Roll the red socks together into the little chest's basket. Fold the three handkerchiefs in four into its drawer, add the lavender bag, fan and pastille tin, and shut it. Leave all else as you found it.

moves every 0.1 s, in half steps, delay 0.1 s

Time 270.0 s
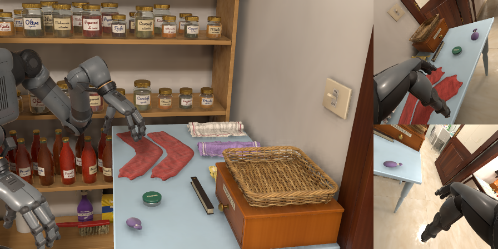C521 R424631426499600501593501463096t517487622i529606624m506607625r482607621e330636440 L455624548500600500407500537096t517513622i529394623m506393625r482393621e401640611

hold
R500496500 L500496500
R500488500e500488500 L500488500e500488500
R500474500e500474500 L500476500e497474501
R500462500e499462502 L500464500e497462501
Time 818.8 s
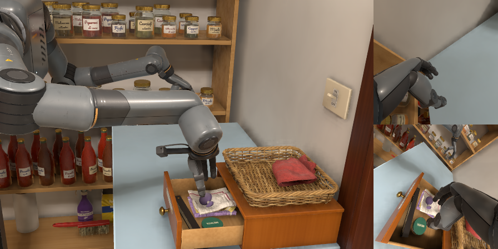C521 R515622466514599505498495600050t517514624i527580624m506582625r484581621e435551403 L502625627500600499404500471062t517493623i527414624m506414625r484414621e391598617

R497498501502500501500t500502500i500498500m500497500r500497500
R491496500504506502500t500505500m500499500
R481494503505512502500t500502500m500498500r500498500
R472490505510518502500r500497500
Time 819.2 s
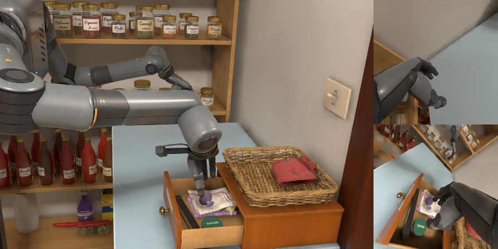C521 R514622467514599506499494600049t517514624i527579624m506580625r485579621e434551403 L502625627500600499404500471062t517493623i527414624m506414625r484414621e391598617

R466488507514522502500t500505500i500496500m500497500r500495500
R461488509516526503500t500502500i500498500m500498500r500498500e463458479
R458488510516530503500t500504500i500495500m500495500r500495500
R457490509518532504500t500504500i500495500m500495500r500496500
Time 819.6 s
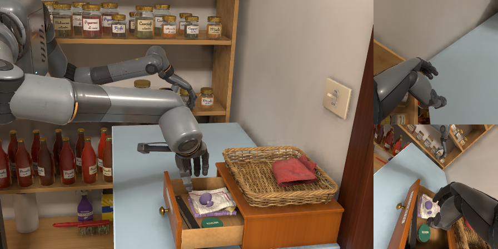C521 R507619468513598513516485598042t517518624i526577624m506578625r485576621e427544398 L502625627500600499404500471062t517493623i527414624m506414625r484414621e391598617

R456492511520532504500m500495500r500495500
R458494510518532504500t500504500i500496500m500495500r500496500
R463496510518530504500t500504500i500496500m500495500r500495500
R466500511516530498500t500504500i500496500m500495500
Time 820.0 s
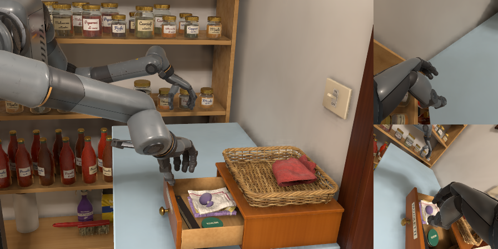C521 R498618471515596522539474588033t517522624i526572624m506572625r485571621e419533396 L502625627500600499404500471062t517493623i527414624m506414625r484414621e391598617

R468504512515528491500t500504500i500496500m500495500r500495500
R468510512515528487500t500505500i500496500m500495500
R468518512515530485500i500496500m500495500r500495500
R468520512515530485500t500504500i500496500m500496500
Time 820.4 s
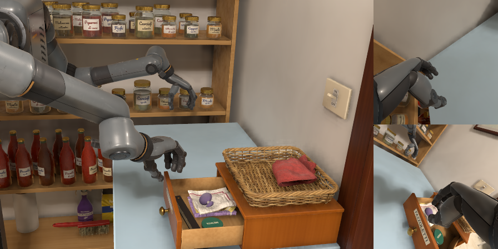C521 R491618474525592529556462574023t517526624i525567624m506566625r486565621e415527395 L502625627500600499404500471062t517493623i527414624m506414625r484414621e391598617

R470522513514530484500t499505500i500496500m500495500r500495500
R472528514514532484500t499505500i500496500e470566489
R474530515514530484500t500502499i500499500m500499500r500496500e457584489
R476530514513528486500t501508498i500495499m500497499
